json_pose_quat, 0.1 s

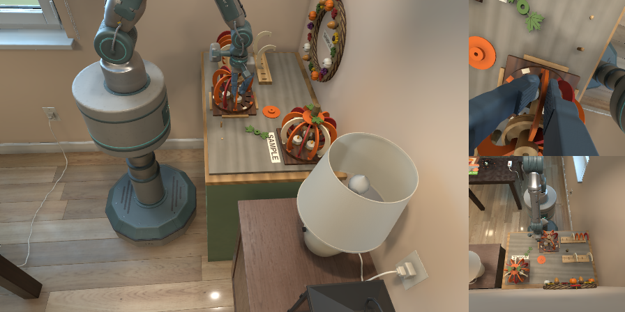R 455 -12 966, -1 0 -100, -100 -2 1, 13. Base. Camera 321 -987 1755, 10 63 -77, 99 -8 6
{"arm": {"position": [0.455, -0.012, 0.966], "rotation": [0.004, 0.715, -0.699, -0.003], "gripper": 0.013}, "base": [0.000, 0.000, 0.000]}

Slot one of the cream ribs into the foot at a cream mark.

{"arm": {"position": [0.453, -0.012, 0.975], "rotation": [0.003, 0.715, -0.700, -0.002]}}
